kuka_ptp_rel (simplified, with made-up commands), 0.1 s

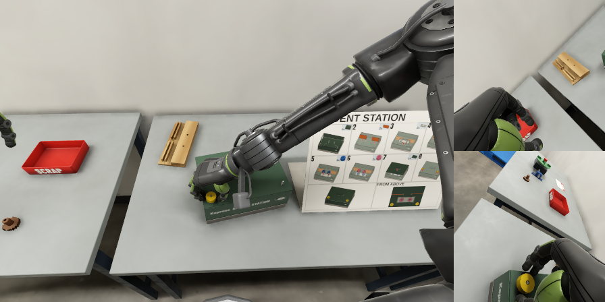R joints 112 25 -139 119 42 -16 62, 387 -30 119, 1 1 -100, 40 92 1, 35, tips 15 22 124, 24 71 125, 6 72 125, -10 40 66, -21 39 60. L joints 110 82 -90 117 91 -71 17, 433 331 334, 0 1 -100, -94 34 0, 11, tips 15 -29 124, 15 -65 126, 6 -44 74, -10 -40 66, -21 -39 59. Torso joints 463. Base. Camera 99 -14 628, 64 -13 -76, -20 -98 0

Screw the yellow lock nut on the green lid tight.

R: PTP_REL {A1 -0.17, A2 0.13, A3 0.33, A4 0.16, A5 -0.02, A6 -0.57, A7 0.27}
R: GRIP(28.6)
R: SET_thumb({thumb_x -0.1, thumb_y 5.7, thumb_z -0.1})
R: SET_index({index_x 0.0, index_y -5.1, index_z 0.0})
R: SET_middle({middle_x 0.0, middle_y -4.9, middle_z 0.0})
L: GRIP(10.4)
